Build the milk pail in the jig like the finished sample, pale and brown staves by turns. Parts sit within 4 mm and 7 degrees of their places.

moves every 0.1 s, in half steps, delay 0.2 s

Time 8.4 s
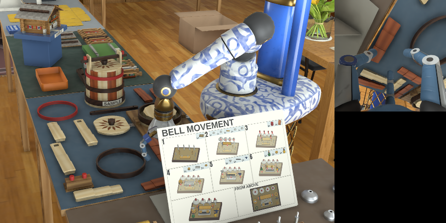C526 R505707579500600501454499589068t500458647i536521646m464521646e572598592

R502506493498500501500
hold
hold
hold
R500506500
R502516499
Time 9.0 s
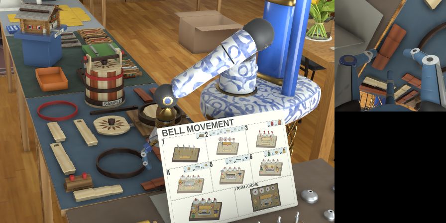C526 R506711576500600501455499589068t500458647i536521646m464521646e572602590

R502528499
R504536499
R502536501
R502534501
R500524500e496518493
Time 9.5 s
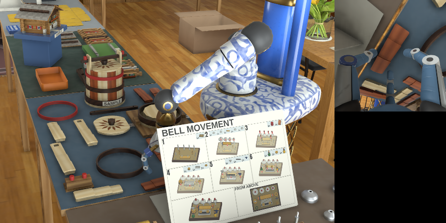C526 R506716575500600501455499589068t500458647i536521646m464521646e571604589

R500514500e498514494
hold
hold
R500500500
Rt500506500i495497500m505497500
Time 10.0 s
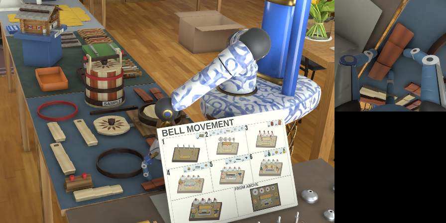C526 R506722576500600501455499589068t500458647i536521646m464521646e570608587

Rt500511500i490494500m510494500
Rt500511500i490494500m510494500
Rt500503499i496498499m504498499
Rt500506497i494496497m507496497
Rt500510496i489493495m511493495
Rt500511497
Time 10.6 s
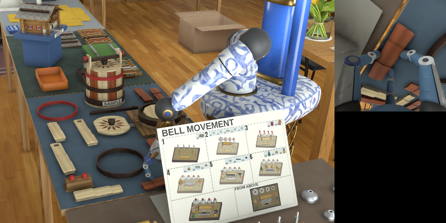C526 R506722576500600500455499589052t500465647i529518647m471518647e570608587

Rt500512497i490492497m510492497
R500498500499500498500t500512497
hold
R500500500
R500498500
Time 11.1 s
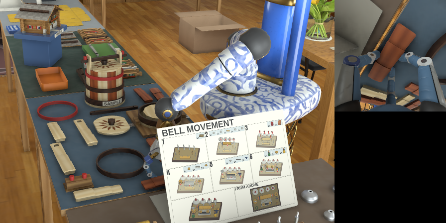C526 R506722576500600500455500589042t500466646i521516644m479516644e570608587

R496490501500498500500
R486480502504486501500
R470472505512468499500
R449466511521446494500
R428462519528424490500e448524499
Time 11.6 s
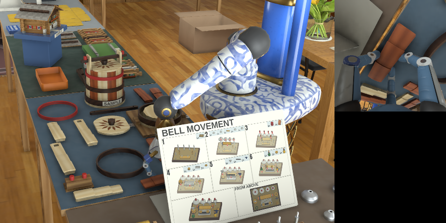C526 R505720576500600501452499588041t500466646i520516644m480516644e569607588

R419462530533410484500e438528502
R421464542535406477500e433528505
R427464555535404471500e430520510
R438466566535406464500e443516513
R446464577534408459500e448512513
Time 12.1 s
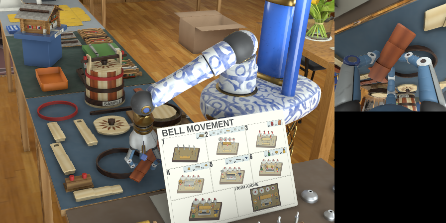C526 R488710582503596527407493536041t500466646i520516644m480516644e556612588

R456466584536410452500
R464470590536414446500
R474472595535418442500
R483472599535422435500
R493474602535428429500
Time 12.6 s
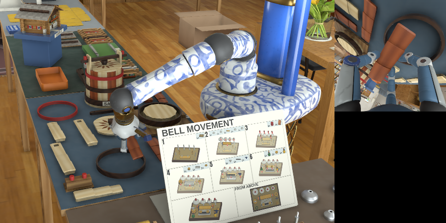C526 R475701603504582557414532460041t500466646i520516644m480516644e542614592

R503478601536432425500
R513482600535436421500e495498504
R523484598534442417500e499498502
R532486595535448413500e497496503
R543490587533454409500e496500501
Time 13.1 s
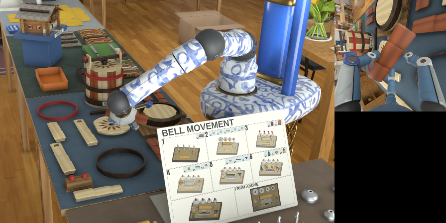C526 R473694630504558581488581442041t500466646i520516644m480516644e537612595

R553496580535460406500
R563500573534466402500
R573502564534472402500
R578506552532480405500
R578508537532486411500e502528491
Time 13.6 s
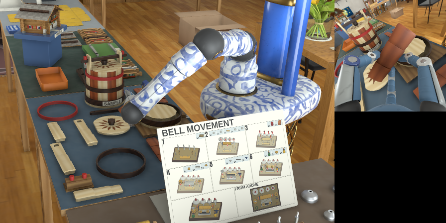C526 R484691653504528596572566478041t500466646i520516644m480516644e536612595

R566508524525492428500e503528491
R548506515516496449500
R528504509510500472500
R511502503505502488500
hold
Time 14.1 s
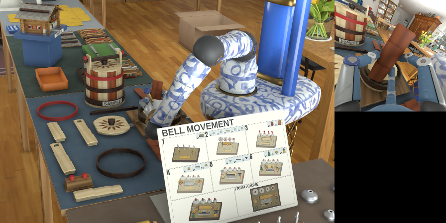C526 R501691662502502600600505498041t500466646i520516644m480516644e537617594

hold
hold
hold
R498502501498500501500
R499506502
R499510502498498501500
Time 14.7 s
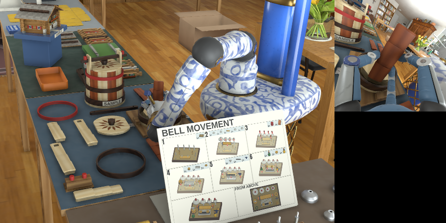C526 R503692663503499600600500497041t500466646i520516644m480516644e536618594

R501514502
R500518500
R500522500
R500524500
R500526500
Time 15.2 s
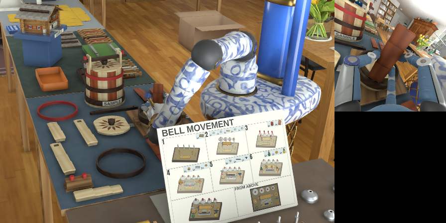C526 R502695663502500600600500498041t500466646i520516644m480516644e536620593

R500522500
R500516500
hold
hold
hold
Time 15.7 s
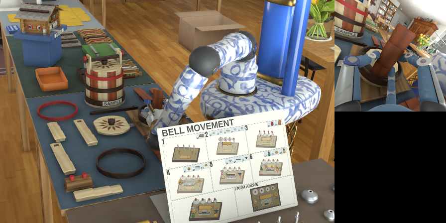C526 R503701663502500600600500498041t500466646i520516644m480516644e535626593

Rt500510498i498495499m502495499
Rt500501499i507500501m493500501
Rt500491500i517506502m483506502
Rt500487500i520508502m480508502
Rt500487500i518507501m482507501
Rt500493501i509504501
Rt500498500i503501500m488504500
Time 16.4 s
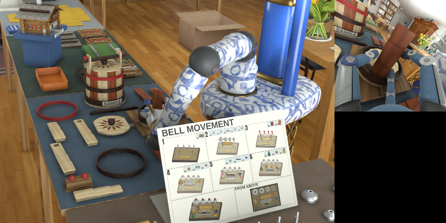C526 R502700663502501600600500498061t500459646i532520646m469520646e534626593

Rm488503500
R500502500501500502500m489502501
R500504494m488502501
R498502478m488502501
R491500457m488501500
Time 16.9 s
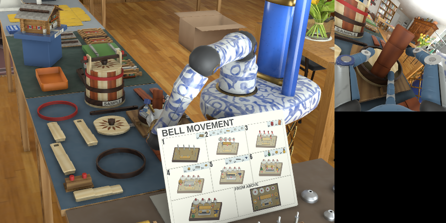C526 R503700663502501600600500498076t500453646i541524646m463524646e534625593

R481496430495500506500t500505500i496498500m501497500
R470492407486500510500m504498499e509492495
R462492392475504520500i496498500m510496500e506478500
R456494386461506530500t500503500i495497500m504499500e504464505
R451496383447510541500t500501500i499499500e499452511
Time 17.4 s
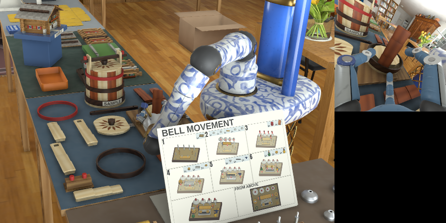C526 R499700649502505600600504497076t500456646i539522646m457523647e536625593

R448496380439514547500t500501500i499499500m502500500e496448514
R443498377435522547500i501500500m502499500e489452520
R442502375434526545500
R440504376433530541500
R442506375434534538500
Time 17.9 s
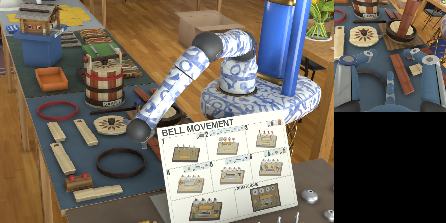C526 R486701617503550587592532478068t500458646i536520646m462522647e535614595

R441508378432540533500
R441510380431544529500
R442510384432544522500
R446514387434544517500
R448518394441540513500
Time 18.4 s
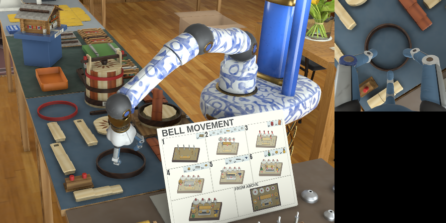C526 R472704585502590544566532432068t500458646i536520646m463521647e528610601

R453522404455532509500
R462522420470520505500
R472520441484510503500
R484514467
hold
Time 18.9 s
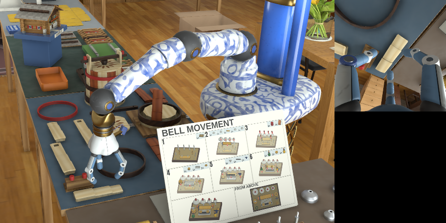C526 R460709557500600503538503408068t500458646i536520646m463521647e519620605

R499502496
hold
hold
hold
R500504500t500501500i499500500m502499500
R500512500499500498500t500503499i495498499m505497499
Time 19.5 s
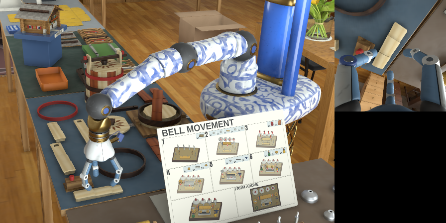C526 R458711553499600500537501407068t500458646i536520646m463521647e517627605

R500522500t500501500i499500500m502499500
R499530502
R499532502
R500532500
R500528500
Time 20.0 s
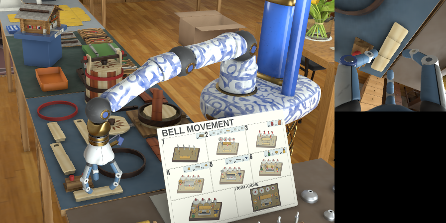C526 R458715553500600500537500407063t500460646i534520646m466520646e516631606

R500522500
R500514500
R500510500
hold
hold
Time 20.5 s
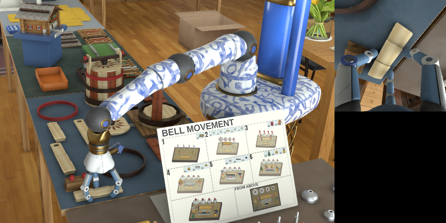C526 R458721553500600500537500407064t500460646i535520646m466520647e516637606

hold
R500500500t500505500i496497500m505497500
Rt500511500i491495500m509495500
Rt500503499i496498499m504498499
Rt500506499i491495498m509495498
Rt500509497i488492496m512492495
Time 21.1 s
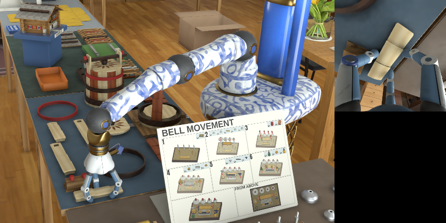C526 R458722553500600500537500407057t500464647i532519646m469518647e516638606

Rt500511497i488492496
Rt500512497i489492497m511492496
Rt500513497
hold
hold
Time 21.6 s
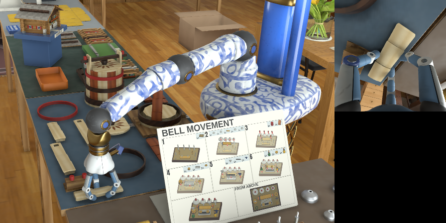C526 R458722553500600500537500407043t500465646i522515644m479516644e516638606

hold
R499492502499502498500
R497482505498504499500
R489464514489512499500
R482444530481522499500
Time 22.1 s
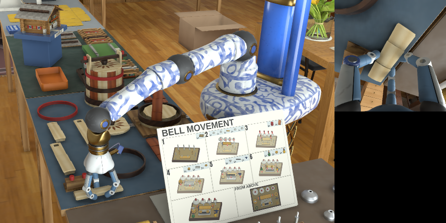C526 R457721554501600500536500407040t500465647i520515644m481516644e516638606

R475426557472536496500e497356540
R478416582465544494500
R486420602464546490500
R495430618465544487500
R507442627466542485500
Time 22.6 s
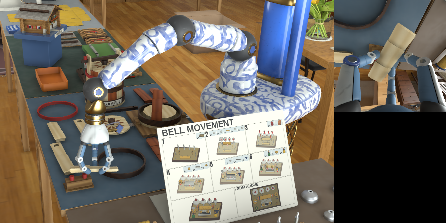C526 R452704566500597477509477403040t500466647i520515644m481516644e515608614

R515450633468538482500m504492498
R521456636470534482500
R525462634472532481500
R531468633473528479500e510462603
R534472634472526477500e511474595
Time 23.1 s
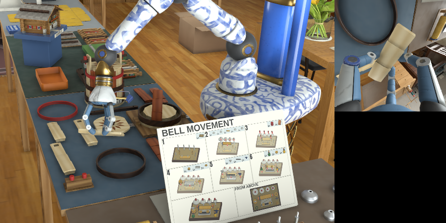C526 R455690598498586450472451418040t500465647i519515644m481516644e513582645

R535478633472526477500i497492497e510482591
R540480634472524477500e509490587
R542482634472522475500e506500582
R544486633471522473500
R547490632471520471500
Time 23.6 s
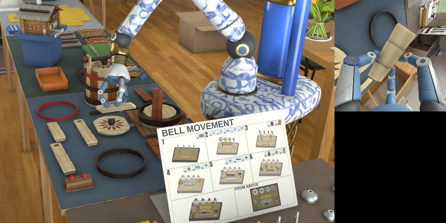C526 R463682631497572431444442441040t500465647i520515644m481515644e517574670

R549494631469520472500
R553498630468520470500
R557502629468518468500i497493498m503491497
R560508626466516464500
R566514622465516460500
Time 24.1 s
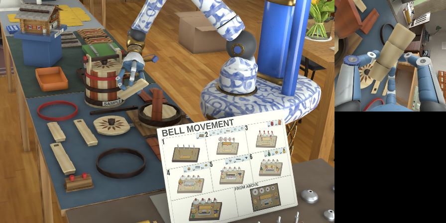C526 R476679665497552415421446470040t500465647i520515644m481515644e518578692

R571524614462516455500
R577534604456514450500
R577546584454510449500
R575552561456508450500e525616593
R556544533467504460500i496494498m505493498e537590577
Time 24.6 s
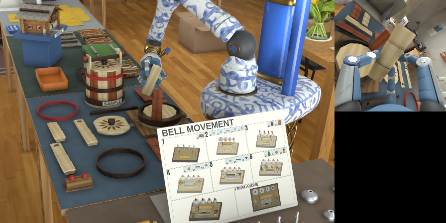C526 R493683694497522402403475497040t500465647i520515644m481515644e517597715

R538532516477502471500e534562552
R518516503e518530524
R506506500496500495500
hold
R500500500500500500500
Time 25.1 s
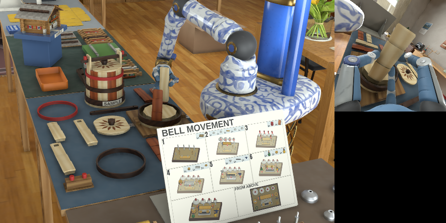C526 R503691701497500400400501503040t500465647i519515644m481515644e523617732

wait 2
R498502499501498502500
R496504499502494501500e504506505
R496508499502494501500e504510507
R496512499502494501500e504510505
R498516499e504512505
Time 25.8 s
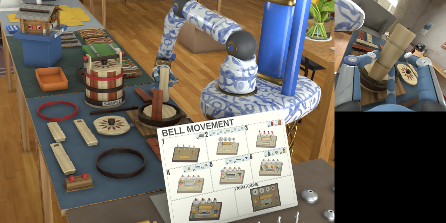C526 R503691701499501400400500501040t500465647i519515644m481515644e524618732

R498520499
R500526500
R500528500
R500524500
R500518500
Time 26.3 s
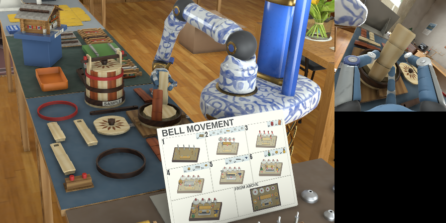C526 R503696700502502400400500498040t500465647i519515644m481515644e524622734

hold
hold
R500500500
hold
Rt500510497i497495498m503495498
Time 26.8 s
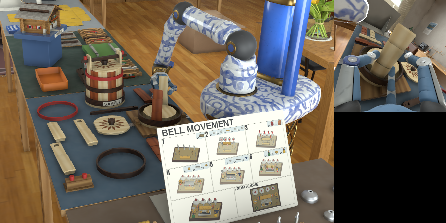C526 R503700700502502400400500498040t500465647i519516644m482516644e524626734

Rt500503499i499498499m501498499
Rt500499500i501500500m499500500
Rt500499500i501501500m499500500
Rt500498500i502501500m498501500
Rt500498500i502501500m497501500
Rt500495500i508503501m491503501
Rt500490500i515506502m483506502
Rt500490500i517506502m483507502
Rt500494500m487505502
Rt500499500i508502501m490503501
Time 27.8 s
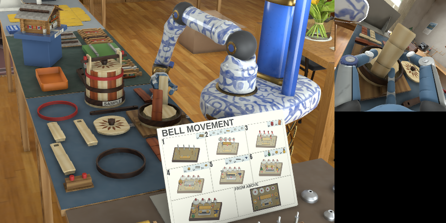C526 R503700700502502400400500498055t500458647i527519645m473519645e524626734

Rm490502501
Rm490502500
R499500504m491501500
R500500513m490501500
R502494527506500492500
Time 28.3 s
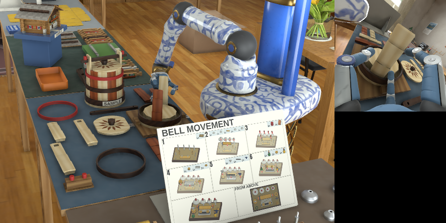C526 R503700701501502400400499499075t500453647i540523647m463524647e524626734

R503486537516502483500t500503500i497499500m499498500
R503468537532508466500t500509500i493496500m510495500
R503450530547512448500t500512500i490494500
R505434515560520436500t500513500i490494500m511495500
R504426501566528433500t500513500i489494500m511494500
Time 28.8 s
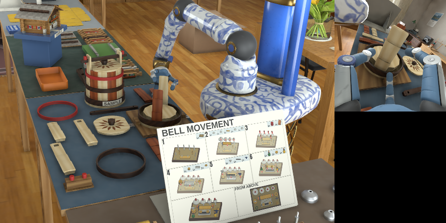C526 R503697707500513401401512501075t500456647i538522647m458523647e524619733

R505424488568538434500t500506500i490495500m511494500
R504426480569546438500t500506500i495498500m510495500
R504432472567554445500i496498500m505497500
R504442465567560451500t500503499i498498499m502499499
R504458465567566459500t500507498i492495497m506496497
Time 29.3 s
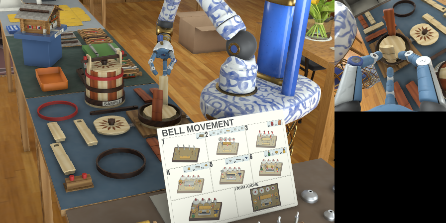C526 R504681708499567425429552548041t500471647i524514647m475514647e526578705

R503476468568570467500t500501500i499499500m501499500
R500494473562568477500
R498508480556564485500
R498514486541548492500
R497512490526532496500
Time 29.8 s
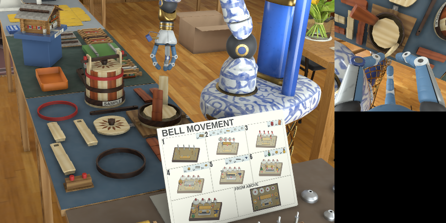C526 R506674701499597477489522597032t500476646i520512646m478512646e548556674

R497506497514516498500
hold
hold
hold
hold
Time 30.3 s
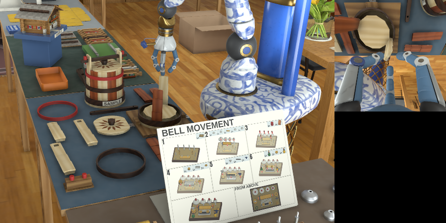C526 R505676700500600500515500599034t500475647i522512646m478512647e552554668

R502510499
R501520498498502499500
R501528498
R501532498498502499500
R501528498
R500518500
